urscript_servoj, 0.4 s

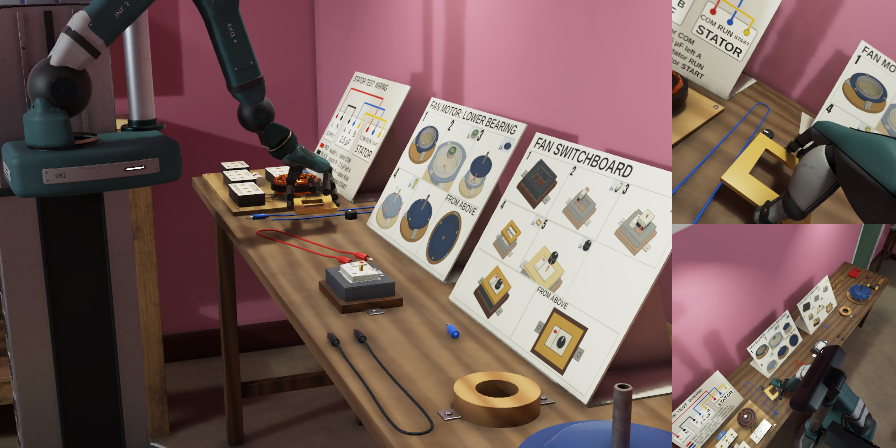R joints -89 36 126 -21 18, 48 498 54, -19 6 -98, 28 96 0, 55, tips 15 0 124, 15 97 126, 6 43 67. Torso joints 628. Base. Camera 1856 -248 509, -89 39 -25, 41 91 -3
servoj([-1.5450, 0.6354, 2.2037, -0.3699, 0.3205])
rq_move(109)
set_thumb([0.015, 0.000, 0.124])
set_index([0.015, 0.097, 0.126])
set_middle([0.006, 0.043, 0.067])
set_torso([0.628])
set_base([0.000, 0.000, 0.0000])

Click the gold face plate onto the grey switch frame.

servoj([-1.5538, 0.3592, 2.2711, -0.1607, 0.3205])
rq_move(148)
set_thumb([0.015, 0.018, 0.125])
set_index([0.015, 0.082, 0.128])
set_middle([0.006, 0.043, 0.064])
set_base([0.000, 0.000, 0.0002])
